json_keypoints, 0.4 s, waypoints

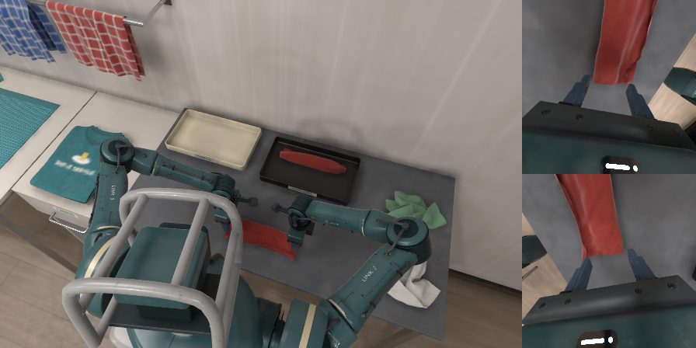R 400 -127 58, 0 -1 -100, 100 1 0, 65. L 391 108 59, 0 0 -100, -100 -2 0, 65. Base. Camera -62 -192 1122, 52 21 -83, 33 -94 -3
{"right": {"points": [399.1, -125.9, 178.1, 357.3, -127.3, 57.9, 441.8, -126.2, 58.2]}, "left": {"points": [390.3, 107.7, 178.6, 348.1, 106.7, 58.5, 433.3, 108.6, 58.8]}, "base": [0.0, 0.0, 0.000]}

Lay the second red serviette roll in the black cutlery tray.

{"right": {"points": [405.6, -130.4, 133.3, 363.9, -131.8, 13.2, 448.4, -130.7, 13.5]}, "left": {"points": [397.5, 113.9, 134.5, 355.5, 112.9, 14.3, 440.7, 114.9, 14.8]}}
